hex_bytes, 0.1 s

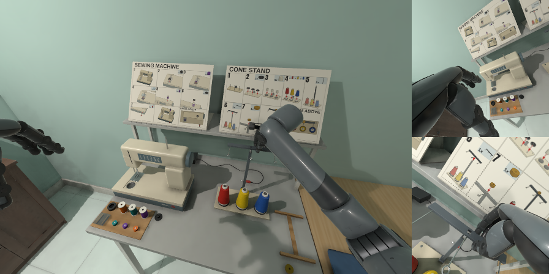R 217 406 527, -8 100 4, 16 -2 99, 11, tips 18 31 123, 25 60 125, 6 59 124, -14 58 121. L -315 210 204, 4 100 6, 13 5 -99, 96, tips 17 13 122, 29 -106 123, 6 -107 125, -18 -107 121. Base. Head -3 34. Camera 728, 0 56 83, 100 0 0

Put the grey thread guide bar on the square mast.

803803825800800800FE8800800800800800800800800800800800800800800800800800800000800800800800800800800800800800800800800800800800800
